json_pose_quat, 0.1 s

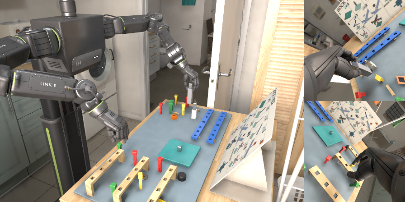R 446 -257 1012, 0 0 -100, 96 26 0, 13, tips 13 22 104, 13 58 105, 5 36 62, -8 34 55, -18 33 50. L 513 299 1005, 1 0 -100, -100 0 -1, 17, tips 13 -24 104, 20 -53 105, 5 -53 105, -8 -34 51, -18 -33 46. Base. Camera 860 -810 1476, -41 80 -43, 89 45 -2
{"right": {"position": [0.446, -0.257, 1.012], "rotation": [0.001, 0.607, 0.795, 0.002], "gripper": 0.013, "thumb": [0.013, 0.022, 0.104], "index": [0.013, 0.058, 0.105], "middle": [0.005, 0.036, 0.062], "ring": [-0.008, 0.034, 0.055], "little": [-0.018, 0.033, 0.050]}, "left": {"position": [0.513, 0.299, 1.005], "rotation": [0.003, -0.708, 0.706, -0.003], "gripper": 0.017, "thumb": [0.013, -0.024, 0.104], "index": [0.020, -0.053, 0.105], "middle": [0.005, -0.053, 0.105], "ring": [-0.008, -0.034, 0.051], "little": [-0.018, -0.033, 0.046]}, "base": [0.000, 0.000, 0.000]}

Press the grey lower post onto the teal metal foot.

{"right": {"position": [0.447, -0.258, 1.012], "index": [0.013, 0.057, 0.105], "ring": [-0.008, 0.034, 0.056]}, "left": {"position": [0.526, 0.231, 1.002], "rotation": [0.002, -0.706, 0.708, -0.003], "gripper": 0.002, "thumb": [0.015, -0.041, 0.099], "index": [0.019, -0.045, 0.103], "middle": [0.004, -0.045, 0.101], "ring": [-0.008, -0.034, 0.050], "little": [-0.018, -0.033, 0.044]}}
